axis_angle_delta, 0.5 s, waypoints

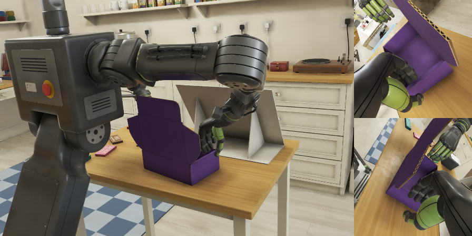R 280 -309 924, 2 8 -100, 12 99 8, 26, tips 15 26 124, 21 67 126, 3 67 125, -12 68 121, -28 70 110. L 356 -11 897, 1 0 -100, 21 98 0, 29, tips 15 -25 124, 21 -69 125, 4 -69 126, -12 -70 121, -28 -72 109. Base. Camera -545 -831 1335, 75 59 -29, 60 -80 -8

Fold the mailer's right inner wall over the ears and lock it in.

right position: 0.1 0.0 0.0; rotation: -0.99 -0.15 -0.06 0.1; thumb: 0.0 0.1 0.0; index: 0.0 0.0 0.0; middle: 0.0 0.0 0.0; ring: 0.0 0.0 0.0; little: 0.0 -0.1 -0.1
left position: -0.7 0.3 -1.4; rotation: 0.01 0.02 1.00 5.8; gripper: 3.0; thumb: 0.0 0.0 0.0; index: 0.0 0.0 0.0; middle: 0.0 0.0 0.0; ring: 0.0 0.0 0.0; little: 0.0 0.1 0.0
base: 0.0 0.0 0.0
